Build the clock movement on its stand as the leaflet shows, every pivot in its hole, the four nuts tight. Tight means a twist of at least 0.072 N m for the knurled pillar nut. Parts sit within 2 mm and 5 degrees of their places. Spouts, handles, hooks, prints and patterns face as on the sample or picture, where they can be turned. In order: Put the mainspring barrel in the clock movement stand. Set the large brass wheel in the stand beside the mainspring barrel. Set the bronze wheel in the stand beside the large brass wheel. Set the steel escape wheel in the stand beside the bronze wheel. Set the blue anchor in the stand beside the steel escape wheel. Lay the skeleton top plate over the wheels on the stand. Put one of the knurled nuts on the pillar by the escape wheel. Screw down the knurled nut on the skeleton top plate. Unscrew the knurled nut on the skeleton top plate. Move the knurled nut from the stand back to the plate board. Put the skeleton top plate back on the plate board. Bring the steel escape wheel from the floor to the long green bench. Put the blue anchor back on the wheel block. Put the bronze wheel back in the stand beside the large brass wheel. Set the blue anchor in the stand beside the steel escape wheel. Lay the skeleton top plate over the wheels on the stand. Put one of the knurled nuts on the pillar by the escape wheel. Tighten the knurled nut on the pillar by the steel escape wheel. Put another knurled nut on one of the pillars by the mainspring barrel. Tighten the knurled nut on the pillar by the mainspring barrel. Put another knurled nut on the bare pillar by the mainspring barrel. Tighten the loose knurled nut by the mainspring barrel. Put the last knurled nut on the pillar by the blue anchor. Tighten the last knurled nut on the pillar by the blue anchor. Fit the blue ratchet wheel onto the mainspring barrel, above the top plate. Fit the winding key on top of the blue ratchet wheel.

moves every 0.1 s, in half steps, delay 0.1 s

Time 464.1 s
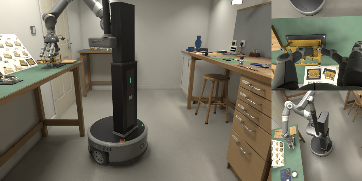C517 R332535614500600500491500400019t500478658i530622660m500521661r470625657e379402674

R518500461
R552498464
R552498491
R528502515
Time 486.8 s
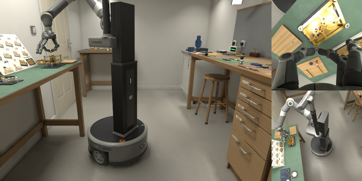C517 R316528641498600498435497424007t500483658i530601673m500514660r470600673e385400684

hold
R500512500499498501500
R499526501
R499528501
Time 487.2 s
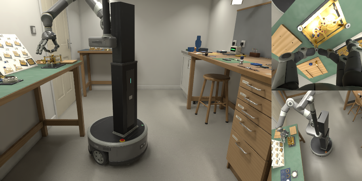C517 R316531641498600497436497423007t500483658i530601673m500514660r470600673e384402684

R500520500
R501510501
hold
R500502500
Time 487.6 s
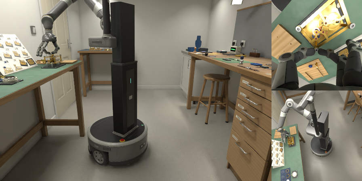C517 R316533641498600497436497423007t500483658i530600674m500514660r470600673e383403684

hold
R500500500
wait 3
Ri500499500m500496498
Rt500501499m500498499
Rt500499500i500501500m500501500
Rt500498500i500501500m500502500
Rt500496500m500504500
Rt500495500i500504498m500505500r500505498
Rt500497500i500513492m500504500r500513493
Ri500516490r500515490
